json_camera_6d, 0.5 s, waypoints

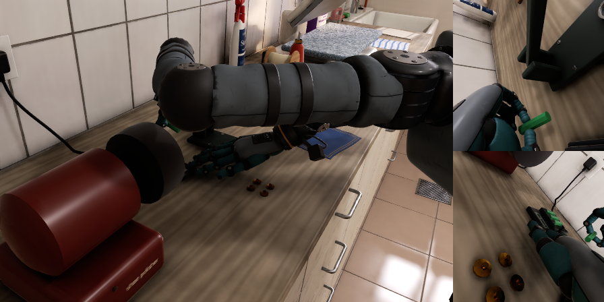R 24 73 821, -31 80 51, -95 -22 -23, 29, tips 56 103 74, 26 141 100, 4 154 101, -18 145 97, -39 121 88. L -144 -59 862, -49 74 46, -27 37 -89, 3, tips 18 -34 106, 18 -58 108, 6 -45 63, -10 -42 56, -22 -42 51. Camera 449, 5 -86 -50
{"right": {"position": [0.024, 0.073, 0.821], "rotation": [0.073, 0.551, -0.831, -0.948, -0.221, -0.230], "gripper": 0.029, "thumb": [0.056, 0.103, 0.074], "index": [0.026, 0.141, 0.100], "middle": [0.004, 0.154, 0.101], "ring": [-0.018, 0.145, 0.097], "little": [-0.039, 0.121, 0.088]}, "left": {"position": [-0.144, -0.059, 0.862], "rotation": [0.827, 0.561, -0.019, -0.274, 0.374, -0.886], "gripper": 0.003, "thumb": [0.018, -0.034, 0.106], "index": [0.018, -0.058, 0.108], "middle": [0.006, -0.045, 0.063], "ring": [-0.010, -0.042, 0.056], "little": [-0.022, -0.042, 0.051]}}

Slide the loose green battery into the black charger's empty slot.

{"right": {"position": [0.025, 0.076, 0.823], "rotation": [0.072, 0.550, -0.832, -0.954, -0.205, -0.218], "gripper": 0.025, "thumb": [0.056, 0.103, 0.074], "index": [0.027, 0.144, 0.096], "middle": [0.006, 0.146, 0.109], "ring": [-0.018, 0.145, 0.097], "little": [-0.040, 0.121, 0.087]}, "left": {"position": [-0.149, -0.022, 0.816], "rotation": [0.742, 0.665, -0.081, -0.361, 0.295, -0.885], "gripper": 0.000, "thumb": [0.017, -0.036, 0.105], "index": [0.019, -0.054, 0.106], "middle": [0.006, -0.044, 0.063], "ring": [-0.010, -0.043, 0.056], "little": [-0.022, -0.042, 0.051]}}
